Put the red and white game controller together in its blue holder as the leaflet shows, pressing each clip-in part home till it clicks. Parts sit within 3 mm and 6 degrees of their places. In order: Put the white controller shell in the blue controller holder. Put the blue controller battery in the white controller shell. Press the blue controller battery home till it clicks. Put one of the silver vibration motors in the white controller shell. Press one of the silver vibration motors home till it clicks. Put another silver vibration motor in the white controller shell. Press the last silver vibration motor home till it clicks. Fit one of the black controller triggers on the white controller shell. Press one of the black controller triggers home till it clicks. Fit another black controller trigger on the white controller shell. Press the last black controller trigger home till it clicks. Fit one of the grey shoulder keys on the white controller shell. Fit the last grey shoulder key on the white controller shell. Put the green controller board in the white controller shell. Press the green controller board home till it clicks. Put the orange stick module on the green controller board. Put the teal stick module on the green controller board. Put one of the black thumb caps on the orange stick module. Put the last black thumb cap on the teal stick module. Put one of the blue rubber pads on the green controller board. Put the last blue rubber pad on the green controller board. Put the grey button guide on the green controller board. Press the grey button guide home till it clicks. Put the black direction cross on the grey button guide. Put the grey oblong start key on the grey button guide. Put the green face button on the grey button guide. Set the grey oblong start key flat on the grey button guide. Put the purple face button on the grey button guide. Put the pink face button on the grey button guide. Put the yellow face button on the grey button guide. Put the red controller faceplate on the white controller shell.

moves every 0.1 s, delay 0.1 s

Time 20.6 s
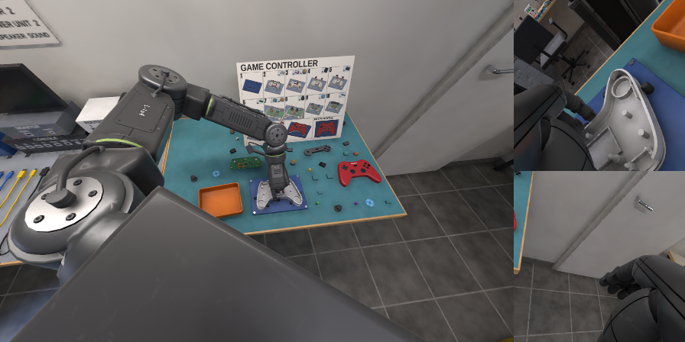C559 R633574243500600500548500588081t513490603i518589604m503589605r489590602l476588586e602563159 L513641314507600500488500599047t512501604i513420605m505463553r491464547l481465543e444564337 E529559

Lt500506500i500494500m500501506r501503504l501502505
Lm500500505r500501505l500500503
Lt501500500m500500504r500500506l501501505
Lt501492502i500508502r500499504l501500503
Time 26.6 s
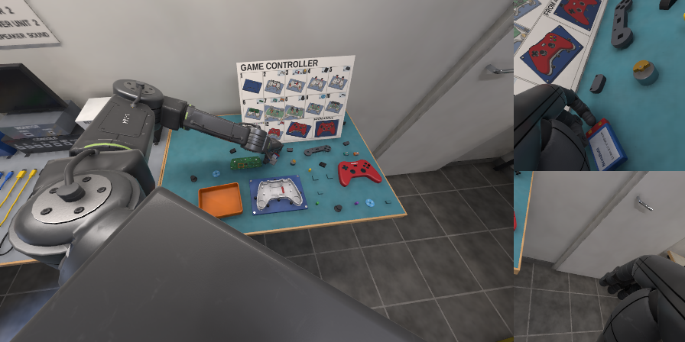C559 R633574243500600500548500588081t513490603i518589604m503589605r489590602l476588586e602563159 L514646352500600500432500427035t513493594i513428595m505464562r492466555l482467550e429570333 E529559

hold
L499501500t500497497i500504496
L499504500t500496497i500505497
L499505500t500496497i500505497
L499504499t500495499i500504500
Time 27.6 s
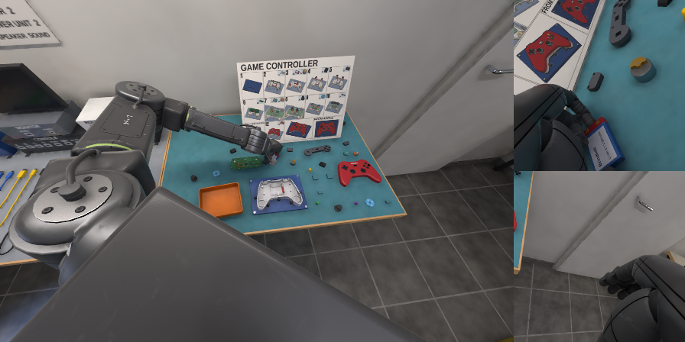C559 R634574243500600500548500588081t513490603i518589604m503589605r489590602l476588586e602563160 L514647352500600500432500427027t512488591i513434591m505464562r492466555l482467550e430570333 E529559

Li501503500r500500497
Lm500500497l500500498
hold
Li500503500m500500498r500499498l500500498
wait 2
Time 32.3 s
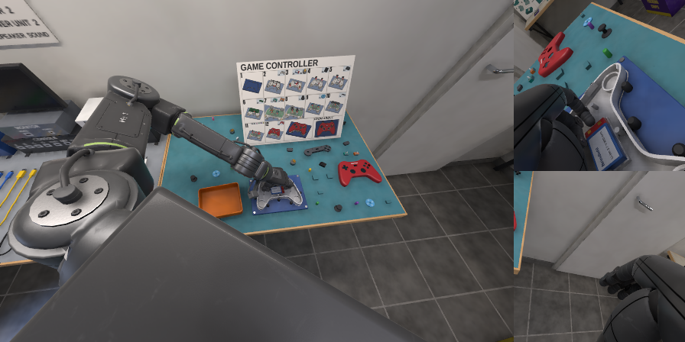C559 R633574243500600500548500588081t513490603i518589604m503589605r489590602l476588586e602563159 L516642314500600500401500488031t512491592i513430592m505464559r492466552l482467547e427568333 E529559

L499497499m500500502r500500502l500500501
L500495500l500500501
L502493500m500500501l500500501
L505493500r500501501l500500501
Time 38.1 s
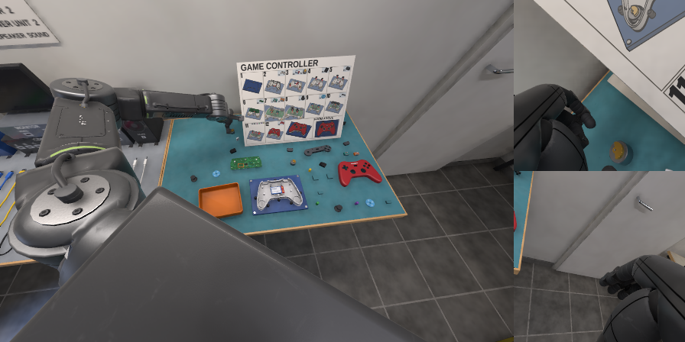C559 R633574243500600500548500588081t513490603i518589604m503589605r489590602l476588586e602563159 L470638387500600500495500400025t513487590i513435591m505464562r492467555l482468550e410563324 E529559

Lt501500500i500501500
Lt500498500i500503500m500500498r500499499l500499498
Lt500498500m500500501r500499500l500499500
Lt500499500i500502500m500499500l500500499
Lm500500501r500500501l500500501
Lt500500499i500502500
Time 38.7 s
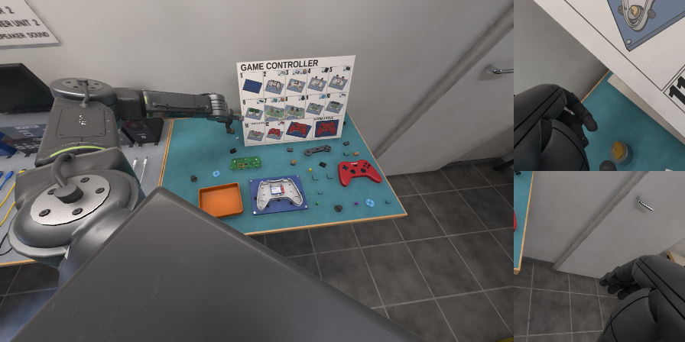C559 R633574243500600500548500588081t513490603i518589604m503589605r489590602l476588586e602563159 L470638387500600500495500400020t513484590i514439591m505463562r492466555l482467550e410563324 E529559

L500501499500499500500t500499500i500499500
L500504500500497500500i500499500
L501509500500495500500
L500515500500495500500
L500517499
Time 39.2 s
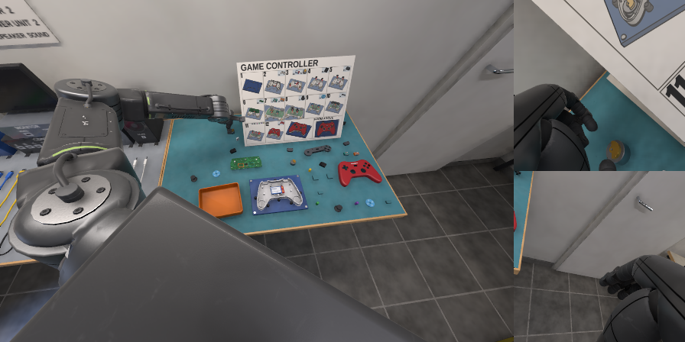C559 R633574243500600500548500588081t513490603i518589604m503589605r489590602l476588586e602563159 L470640387500600500499500400019t513483591i514438591m505464562r492466556l482467550e412564325 E529559

L500515499
L500509499
hold
L499502499
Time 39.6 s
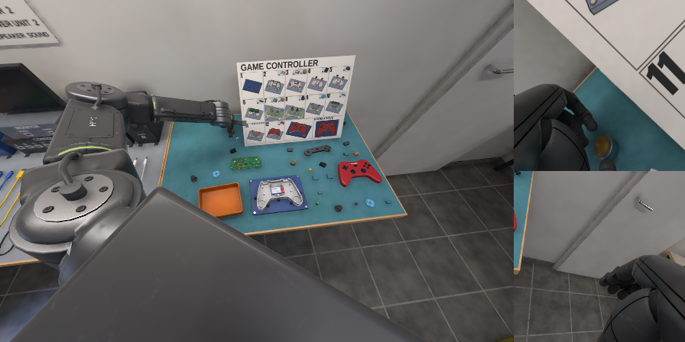C559 R633574243500600500548500588081t513490603i518589604m503589605r489590602l476588586e602563159 L470644387500600500501500400019t513483591i514438591m505464562r492466556l482467550e413566326 E529559

hold
hold
hold
Lt501497500i500503500
L499499500500499500500t501495500i501505500
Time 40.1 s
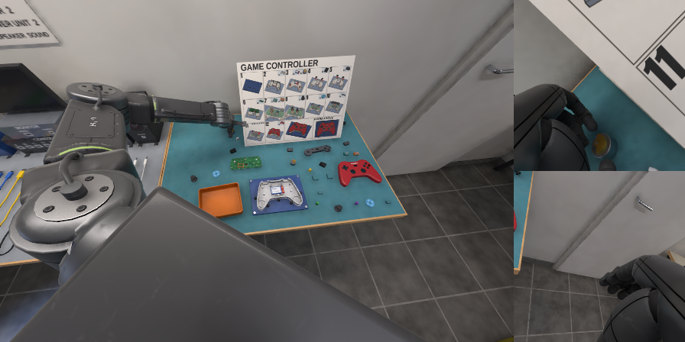C559 R633574243500600500548500588081t513490603i518589604m503589605r489590602l476588586e602563159 L470645387500600500501500400019t513483591i514439591m505464562r492466556l482467550e413566326 E529559

hold
L499499500500498500500i500505500
Li500505500
Lt500499500
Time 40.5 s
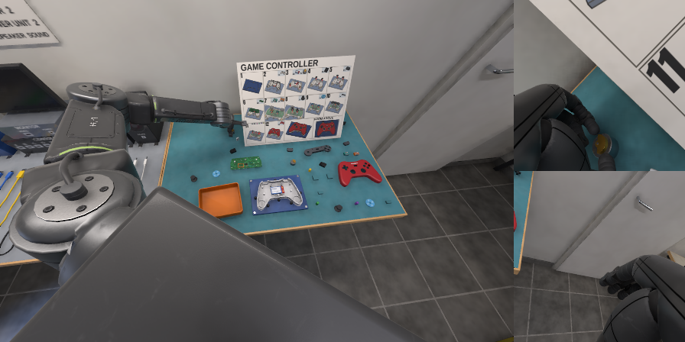C559 R633574243500600500548500588081t513490603i518589604m503589605r489590602l476588586e602563159 L470645387500600500502500400011t514478591i514445591m505464562r492466556l482467550e414566326 E529559

Lt500498500i500505500
Lt500496500i500501500
Lt500499499i500501499
Lt500498498i500503498m500500498r500500498l500500498
Lm500500497
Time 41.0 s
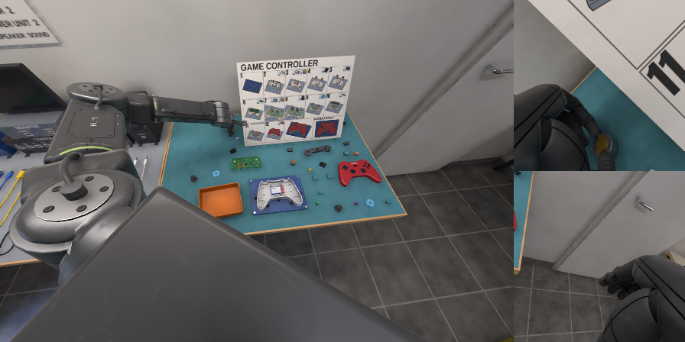C559 R633574243500600500548500588081t513490603i518589604m503589605r489590602l476588586e602563159 L470645387500600500503500400009t514477590i515447591m505464562r492466555l482467550e414566326 E529559

Lt501497499i501504499r500500497
Lm500500497l501500498
Lm500500497r500500498
L500498499t500498499r500500498l500500498
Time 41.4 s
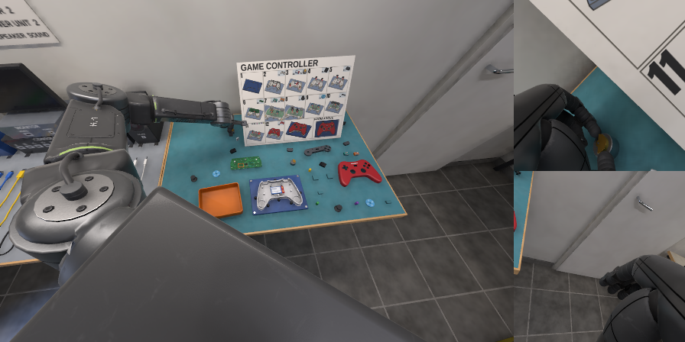C559 R633574243500600500548500588081t513490603i518589604m503589605r489590602l476588586e602563159 L470645387500600500503500400009t515476590i515447591m505464558r492466552l482467547e414566326 E529559

L500495499m500499498r500500498l500500498
L500488497500501500500
L500477494500503500500
L501471484500508500500r500499499l500499499
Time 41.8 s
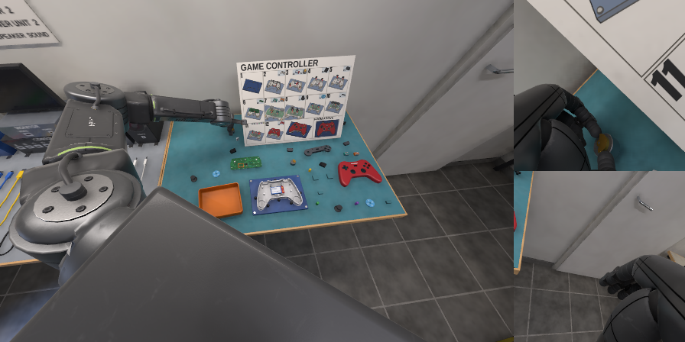C559 R633574243500600500548500588081t513490603i518589604m503589605r489590602l476588586e602563159 L470641386500600500502500400009t515476590i515447592m505463556r492466550l482467545e412565325 E529559

L502469470500516500500
L505474455500524500500
L507481445500530499500
L512487441500533499500
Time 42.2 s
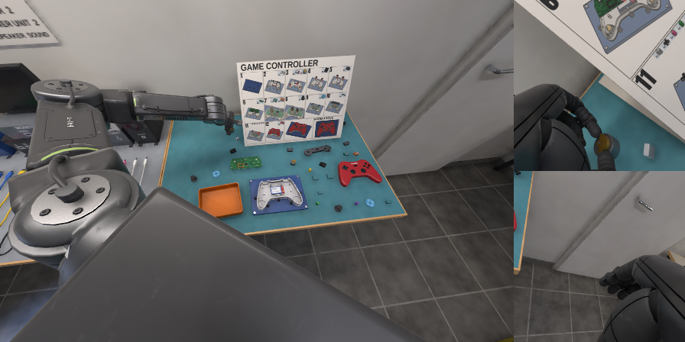C559 R633574243500600500548500588081t513490603i518589604m503589605r489590602l476588586e602563159 L471633374500600501479500402009t515476590i515447592m505463556r492465550l482466545e403561319 E529559

L518492441499534500500
L526494443499535500500
L533496447499535500500e497495499
L539498450499536499500
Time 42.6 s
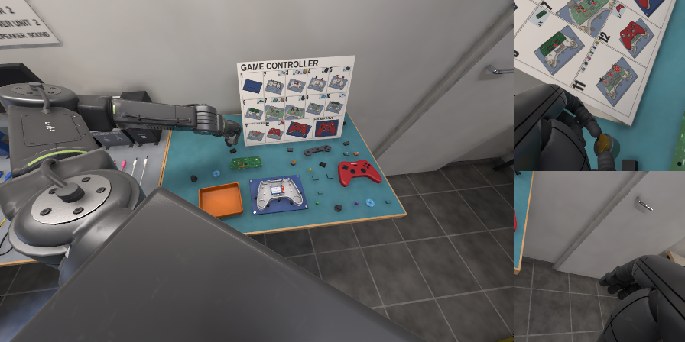C559 R634574243500600500548500588081t513490603i518589604m503589605r489590602l476588586e602563159 L479630356499600500444500417009t515476590i515447592m505463556r492465550l482466545e399559315 E529559

L543499453499535499500
L546500454499535500500
L547500454500535500500
L547500455500535500500
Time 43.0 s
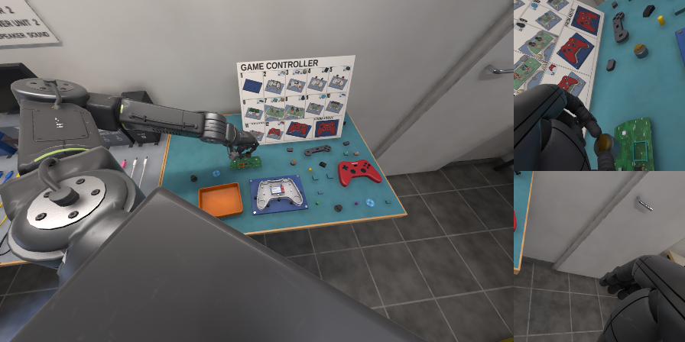C559 R634574243500600500548500588081t513490603i518589604m503589605r489590602l476588586e602563159 L494630341499600500416500446009t515476590i515447592m505463556r492465550l482466545e404560320 E529559

L547499455500535499500
L547499455499535499500e541500527
L547500455499534499500
L547500456500534500500
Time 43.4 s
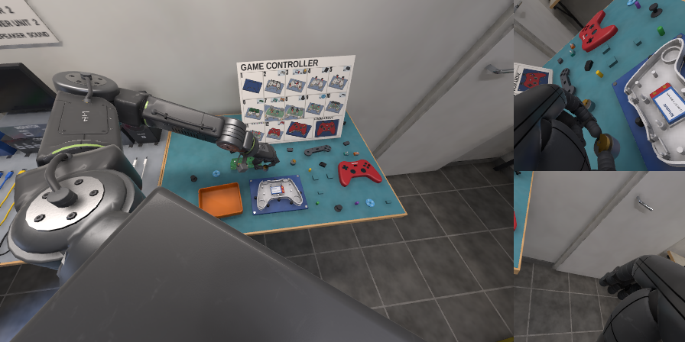C559 R633573243500600500548500588081t513490603i518589604m503589605r489590602l476588586e602563159 L509630327500600500402500482009t515476590i515447592m505463556r492465550l482466545e416561329 E529559

L546500456500534500500
L544500458500533500500
L540502461499530499500
L534506466499526499500e553498512
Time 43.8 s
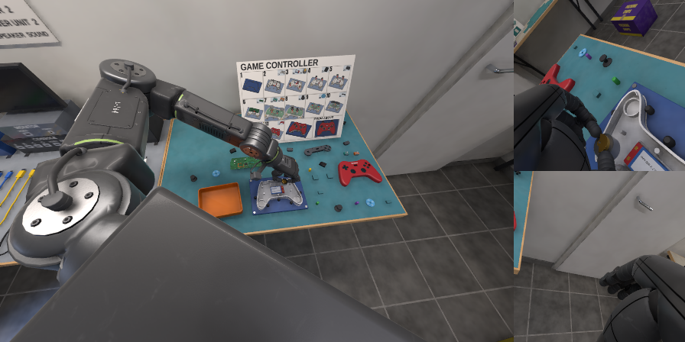C559 R633573243500600500548500588081t513490603i518589604m503589605r489590602l476588586e602563159 L524630313499600501402499519009t515476590i515447592m505463556r492465550l482466545e434560336 E529559

L527512473500520499500e544501508
L518515482500514499500
L510515489
L503511495
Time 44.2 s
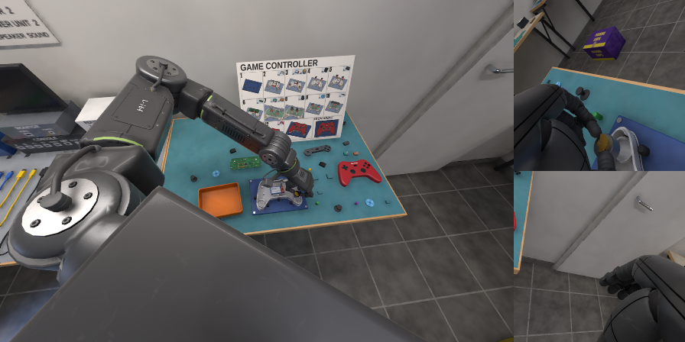C559 R633574243500600500548500588081t513490603i518589604m503589605r489590602l476588586e601563159 L532635306500600500407500538009t515476590i515447592m505463556r492465550l482466545e446561338 E529559

L500506498500501500500
hold
hold
hold
hold
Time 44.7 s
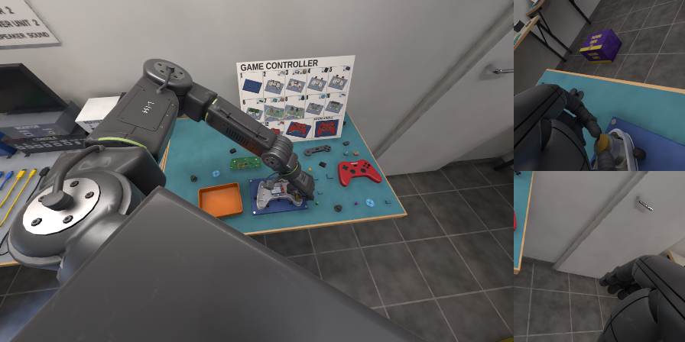C559 R633574243500600500548500588081t513490603i518589604m503589605r489590602l476588586e602563159 L532637305500600500408500538009t515476590i515447592m505463556r492465550l482466545e447562338 E529559

L498502499
L498504499
L498506499
L499506500
L499505500
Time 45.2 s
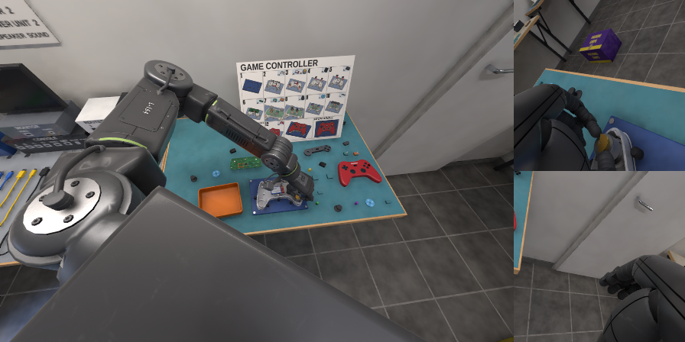C559 R633574243500600500548500588081t513490603i518589604m503589605r489590602l476588586e602563159 L532638305500600500408500538009t515476590i515447592m505463556r492465550l482466545e447563338 E529559

L499504500
L500503500
hold
L499502499
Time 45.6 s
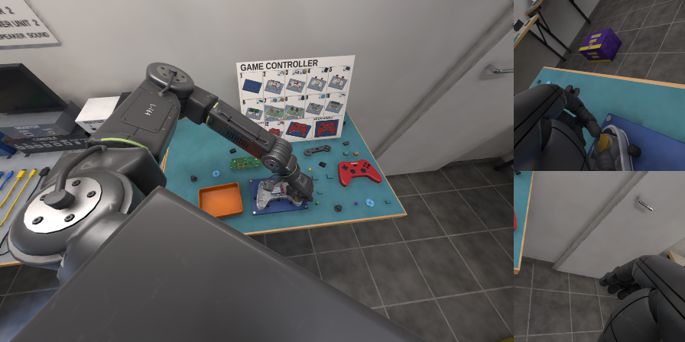C559 R633574243500600500548500588081t513490603i518589604m503589605r489590602l476588586e602563159 L532640306500600500408500538009t515476590i515447592m505463556r492465550l482466545e448564338 E529559

L499502499
L498503499
L499504500
L498505500
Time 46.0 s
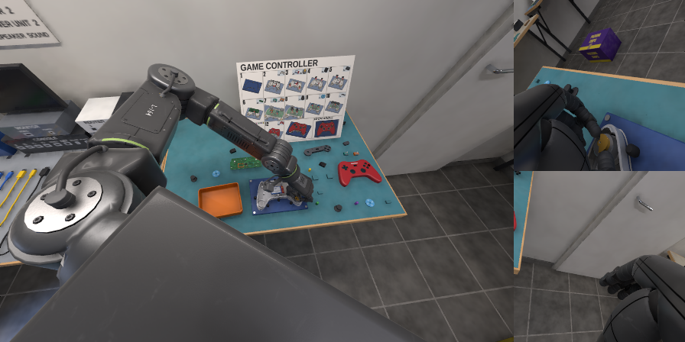C559 R633574243500600500548500588081t513490603i518589604m503589605r489590602l476588586e602563159 L532640305500600500408500538009t515476590i515447592m505463556r492465550l482466545e448565338 E529559

L499505500
L499499500
hold
hold
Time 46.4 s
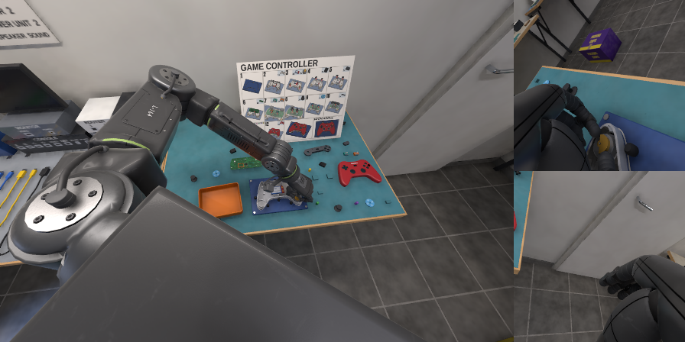C559 R633574243500600500548500588081t513490603i518589604m503589605r489590602l476588586e602563159 L532641306500600500408500538009t515476591i515447591m505463556r492465550l482466545e448565338 E529559

hold
hold
hold
L498500499t500499500i500503499
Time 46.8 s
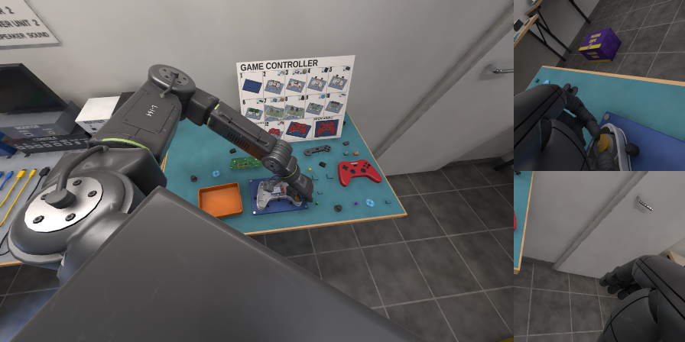C559 R633574243500600500548500588081t513490603i518589604m503589605r489590602l476588586e602563159 L532641306500600500408500538009t515476591i515447592m505463556r492465550l482466545e448565338 E529559

Li500501500
L498499499t500501500i500499500
Lt500502500i500498500
Lt500503500i500497500
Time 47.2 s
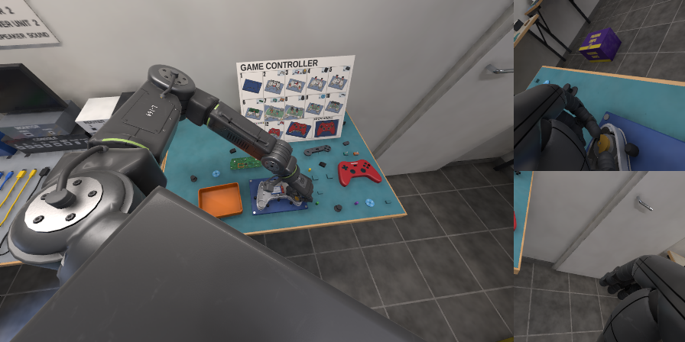C559 R633574243500600500548500588081t513490603i518589604m503589605r489590602l476588586e602563159 L532641305500600500408500538009t515477591i515447592m505463556r492465550l482466545e448565338 E529559

Lt499503500i499495500m500500502r500500502l500500501
Lm500501504r500501504l500502502
Lm500500504l500502503
Lm500500504
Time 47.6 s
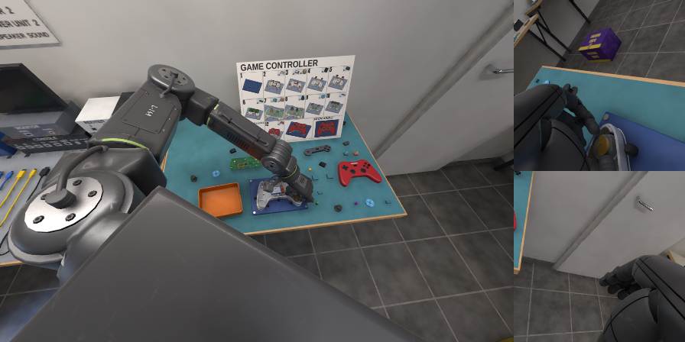C559 R633574243500600500548500588081t513490603i518589604m503589605r489590602l476588586e602563159 L532640305500600500408500538015t514480591i514442592m505463559r492466552l482467546e448565338 E529559

Lm500500502r500500502
L499498500l501500501
L499495500
L500493499
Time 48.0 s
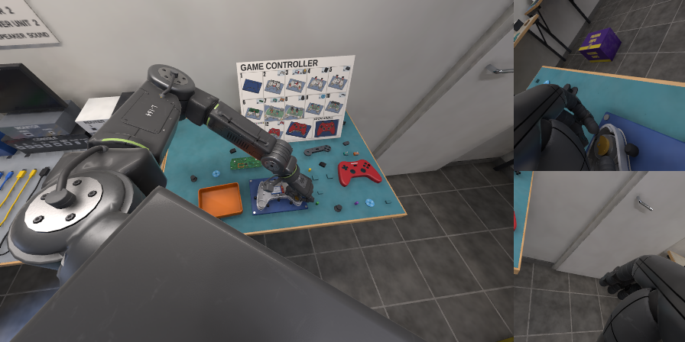C559 R633574243500600500548500588081t513490603i518589604m503589605r489590602l476588586e602563159 L532640305500600500408500538015t514480591i514441592m505463561r492466555l482468548e448564338 E529559

L503492498m500500501l500500501
L506493496
L508496495
L508499496
